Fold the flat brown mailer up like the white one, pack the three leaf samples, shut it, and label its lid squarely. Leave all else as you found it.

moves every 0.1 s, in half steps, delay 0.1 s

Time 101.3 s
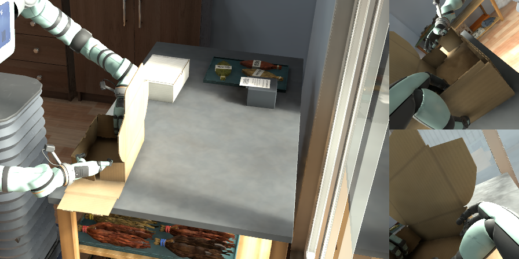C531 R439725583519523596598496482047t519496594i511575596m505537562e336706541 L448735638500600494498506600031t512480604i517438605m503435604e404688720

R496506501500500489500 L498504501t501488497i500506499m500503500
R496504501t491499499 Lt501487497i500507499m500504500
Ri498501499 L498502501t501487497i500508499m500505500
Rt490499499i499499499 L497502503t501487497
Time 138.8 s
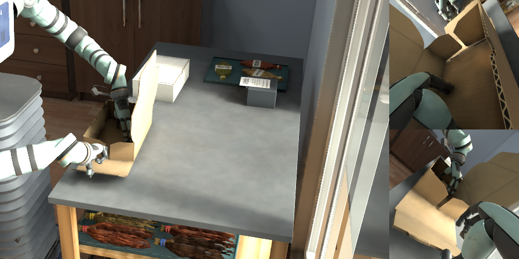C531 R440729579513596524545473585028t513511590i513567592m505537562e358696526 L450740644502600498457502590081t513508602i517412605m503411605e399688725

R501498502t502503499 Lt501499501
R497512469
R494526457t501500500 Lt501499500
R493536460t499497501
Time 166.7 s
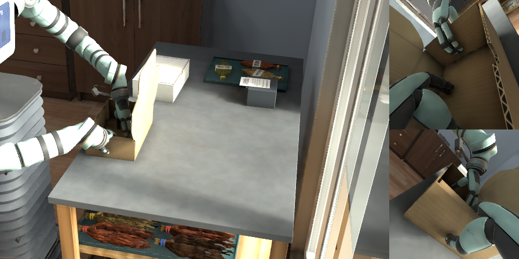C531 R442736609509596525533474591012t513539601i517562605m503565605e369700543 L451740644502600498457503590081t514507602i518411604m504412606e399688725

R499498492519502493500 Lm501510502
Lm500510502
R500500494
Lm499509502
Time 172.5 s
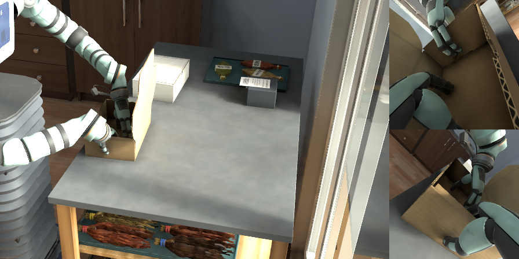C531 R443735609504599509532490594018t513534603i517561605m504567605e375697542 L450740644502600498458502591081t513507603i518411604m503412605e399688725

R500500506493500503500t503506498
Rt503506498m500501500 Lm497495501
Lm497495500
Rt503506498
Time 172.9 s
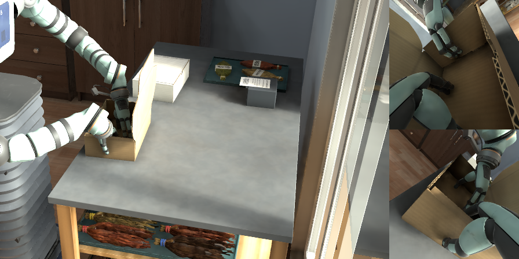C531 R443735609502600503531496595021t513532604i517563605m504568605e378695543 L450740644502600498458502591081t513506603i518411604m503411605e399688725

Lt502500500
hold
Rt502506499i500500501 Lm498495500
hold
Rm500501500 Lm498494500
hold
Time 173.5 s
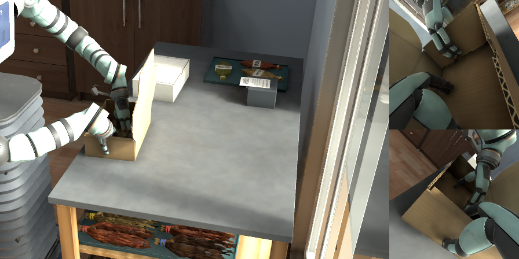C531 R443735610502600503531496595022t512531604i517564605m504568605e378695543 L450740644502600498458502591081t513506602i518411604m503411605e400688725

Rt504513495i500496499m500499500 Lm497494500
R501504502504500500500t505523489i500489497m500495499
R500504500508500499500t506533481i500481495m500490498
Rt506533480i500482495m500491498
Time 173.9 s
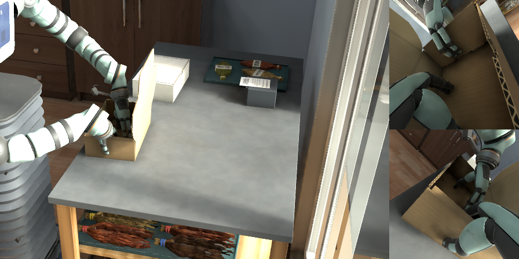C531 R443736609502600505531494595018t513534603i517561605m504566604e378695543 L450740644502600498458502591081t513506602i518411604m503411605e400688725

R500500506504500499500t506531482 Lt502500500
R498498507514500497500
R498498505523500493500t506528483 Lm499499501
R498498501529500491500 Lm500500501
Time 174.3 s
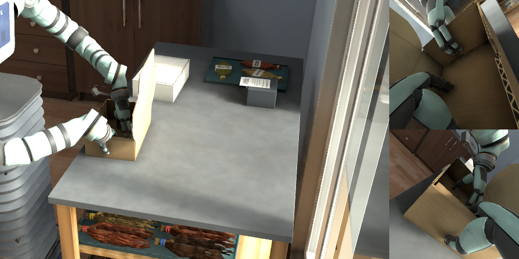C531 R443736608504599513531486594011t513537602i517559604m504563604e376696542 L451740644501600499458502591081t513507602i518411604m502406604e400688725

R498498501531500490500 Lm500501502
R498498501531500490500i499484495m500495499 Lm501502502
R500498500526500490500t506526484 Lt502499500m501503502
R500498500517500494500 Lm501504502
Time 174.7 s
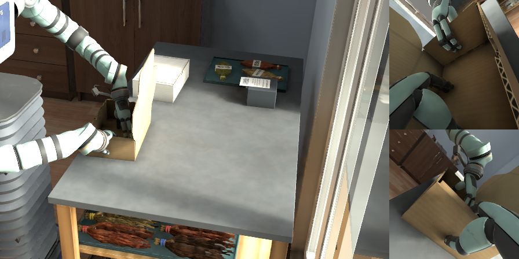C531 R443736609511594532530466589012t512536603i517559604m504562604e369700542 L451740644501600499458502591081t514507602i518411604m502405605e400688725

Ri500486496m500497499 Lm500506502
R499500498 Lm500507502
Lm500508502
Lm501509502
Lm501510502
Lm501511502
Lm501512502
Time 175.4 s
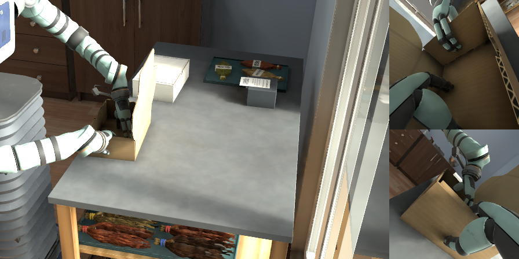C531 R443736609512594533530465589012t513536603i518559604m504562604e368700542 L451740644501600499457502590081t514507602i518411604m503406604e400688725

hold
Lm501513502
R499500498508500499500t506527484i499488497m500497499 Lm501514502
R499504503501500502500t506523488i499491499m500499500 Lm501515503
R500508506493498503500t505520490i499493499m499500500 Lt500499500m501516503
R502514510487498505500t505517492i500495500m500501500 Lm501516503
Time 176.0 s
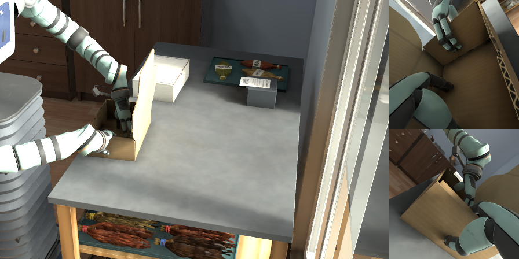C531 R443736609511595531530467589012t513536603i517559604m504563604e368700542 L451740644501600499457501590081t514508602i518411604m503406604e400688724

R502518510485500506500t504515494i500496500 Lm501517503
Rt501511496i500494499m500501500 Lm502517503
R500514511t501509497
Rt501508497 Lm503517503
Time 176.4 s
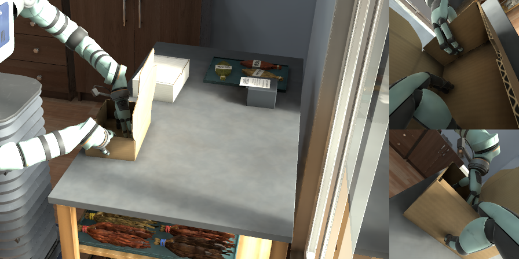C531 R443737608508597521531477592012t513538602i518560605m504564604e372698542 L451740643502600499457502590081t514508602i517411604m502408604e400688724

Ri500495499 Lt500498501m503518503
hold
Rt502509497m500501500
Lm503519503
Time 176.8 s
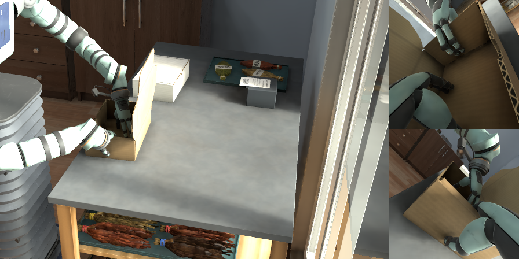C531 R443737609508597522531477592013t512536603i518559605m503564604e372698542 L451740643502600498457502590081t514508602i517411604m502408605e400688725

Lt500498500
Ri500496499 Lm503518502
hold
Lt499499500m502514502
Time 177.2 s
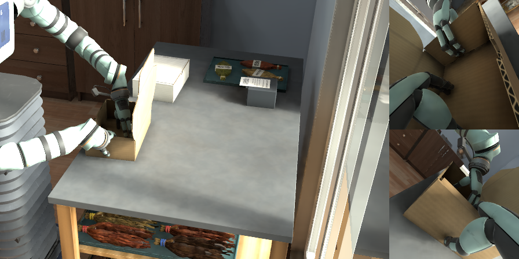C531 R443737609508597522531477592014t512535603i518559605m503565604e372698542 L451740643502600498457503590081t514507602i517411604m504414605e399688725

Rt502509497i500497500
R500514506499498503500t502507498i500499500 Lm501509502
R500522506t502506498m500501500 Lm501507502
R498524507m500502500 Lm501506502
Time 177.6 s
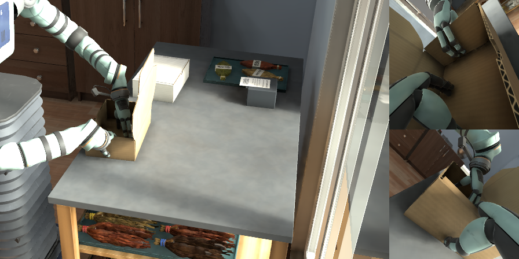C531 R443738609508597522531477592015t511535603i518560605m503565604e372698542 L451740643502600498457503590080t514507602i517411604m505417605e399688725

R498524505t502505499i500499500 Lm500504502
R500526504498500501500 Lm500503502
R500528504 Lm500502502
R499528503t502506498i499500500 Lm501501502
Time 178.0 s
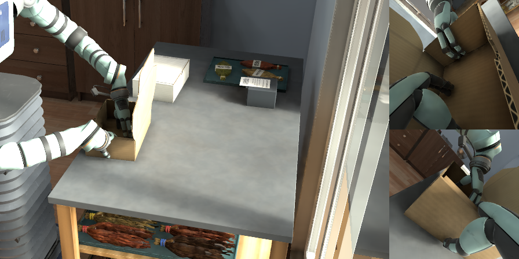C531 R443739609508597522531476592018t511533604i518559605m503567604e372698543 L451740644502600498457503590080t513506602i517411604m504416606e399688725

R499528503 Lm501500502
Ri500501500 Lm501500502
Lt501500500m501499502
Lm501498502
Lm500497502
Lm500496501
Lt499503501
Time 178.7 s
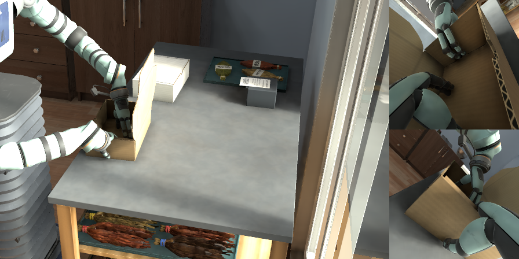C531 R443739609508597522531476592019t511532604i518560605m503567604e372698543 L450739644503600498457503590081t514506602i517411604m504415606e399688725

Lt499504501m501495501
Lt499504501m501494501
Lm501493500
hold
Lt500501499m500492500
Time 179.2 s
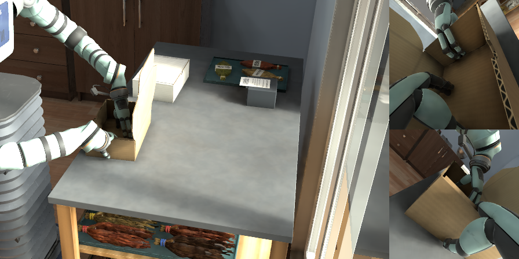C531 R443739609508597522531476592019t511532604i518560605m503567604e372698543 L450739644503600498457503590081t513510603i517411604m504414606e399688725

R499526503t503510496i500497499m500499500 Lm500491500
R499518503t504520492i500490498m500495500
R499514503t506529485i499484495m500492499 Lm500490499
R500510504
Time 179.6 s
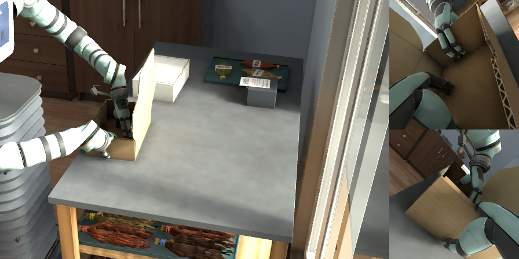C531 R443739609508597522531477592015t511533603i518558604m503565604e372698543 L450740644502600498457503590081t513511603i517411604m504414606e399688725

R500510504t506529484i499485495m500494498 Lt500500501m500489499
R500508504m500496499 Lt500499501m500488499
Lm500489499
Rt506529484i500488496m500499500 Lm500491499
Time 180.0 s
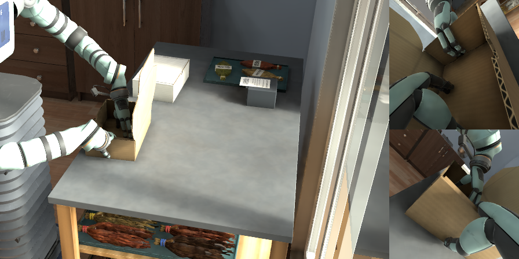C531 R443739609507597521531478592010t510534603i517555604m503559603e372698542 L450740644502600498457503590081t513511603i517411604m504408605e399688725

R500508504 Lm500494499
Lm500498500
Lm500501501
R500510504t505525487i500491497m500501500 Lm499504502
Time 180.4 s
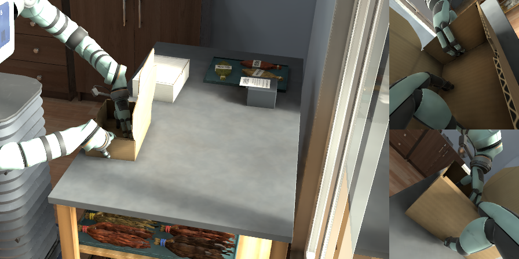C531 R443739609507597521531478592009t511535603i518554604m503559603e372698542 L450740644501600499457502590081t513512603i517411604m504402604e400688725

R500518504t504520492i500495499m500503501 Lt500497501m499505502
R500526504t504516494i500498500m500504501 Lm499507502
R500528504t503513495i499499500 Li501500500m500509502
R500530504t503511496i499500500m500503500 Lm500510503
R500532504t503510497i500501500 Lm500512503
